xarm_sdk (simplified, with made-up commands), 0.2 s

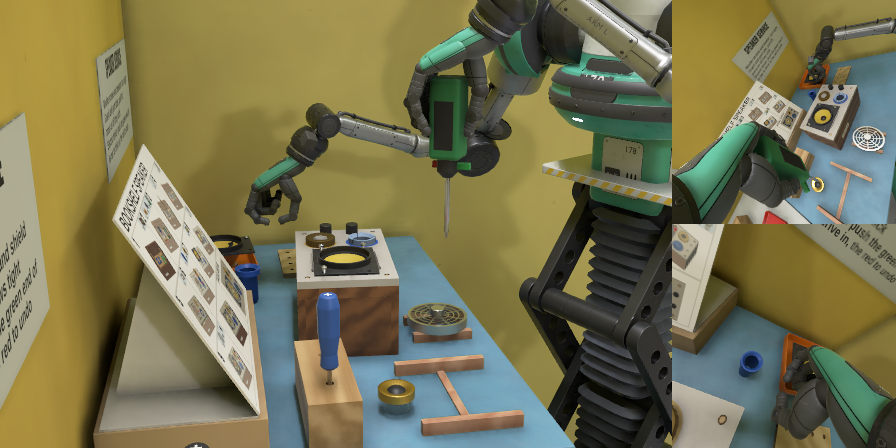R 428 -468 129, 2 11 -99, 82 -57 -5, 6, tips 18 32 106, 18 62 108, 7 43 74, -10 40 65, -22 40 59. L 418 29 395, 0 0 -100, -48 88 0, 36, tips 17 -21 124, 21 -72 126, 4 -71 125, -13 -68 122, -28 -66 109. Base. Camera 1107 858 593, -50 -81 -30, -85 53 -2
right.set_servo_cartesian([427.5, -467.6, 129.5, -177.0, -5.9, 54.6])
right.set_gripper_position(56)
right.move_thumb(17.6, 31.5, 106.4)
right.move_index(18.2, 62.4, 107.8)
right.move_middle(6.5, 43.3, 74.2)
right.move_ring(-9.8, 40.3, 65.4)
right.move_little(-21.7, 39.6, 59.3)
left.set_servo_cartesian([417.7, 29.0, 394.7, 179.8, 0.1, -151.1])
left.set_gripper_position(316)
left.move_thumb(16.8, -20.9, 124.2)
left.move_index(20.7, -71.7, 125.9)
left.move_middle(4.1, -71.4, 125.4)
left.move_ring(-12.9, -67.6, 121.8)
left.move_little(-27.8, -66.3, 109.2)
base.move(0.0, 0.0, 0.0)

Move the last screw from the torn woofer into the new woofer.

right.set_servo_cartesian([425.5, -513.1, 118.8, -178.0, -3.9, 45.2])
right.set_gripper_position(58)
right.move_thumb(17.7, 31.6, 106.1)
right.move_index(18.2, 61.8, 107.7)
right.move_middle(6.5, 43.3, 74.3)
right.move_ring(-9.8, 40.7, 64.9)
right.move_little(-20.7, 38.6, 59.3)
left.set_servo_cartesian([417.6, 29.1, 395.8, 179.8, 0.1, -151.1])
left.set_gripper_position(181)
left.move_thumb(18.7, -58.9, 110.2)
left.move_index(20.0, -49.6, 119.7)
left.move_middle(4.3, -57.8, 120.6)
left.move_ring(-12.4, -63.5, 120.8)
left.move_little(-27.7, -66.2, 109.1)
base.move(0.0, -0.1, 0.0)
